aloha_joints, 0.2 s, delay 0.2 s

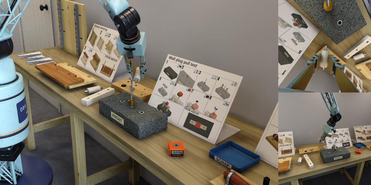R joints 18 33 106 39 51 55, 767 -60 174, 11 48 -87, -98 18 -2, 32. Torso joints 45. Base. Camera 877 -1684 766, -6 92 -39, 100 7 1
[0.309, 0.579, 1.845, 0.682, 0.897, 0.954, 0.18, 0.045, 0.000, 0.000, 0.000]

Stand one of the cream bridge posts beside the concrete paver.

[0.545, 0.605, 1.987, 0.995, 1.029, 0.640, 0.00, 0.045, 0.000, 0.000, 0.000]
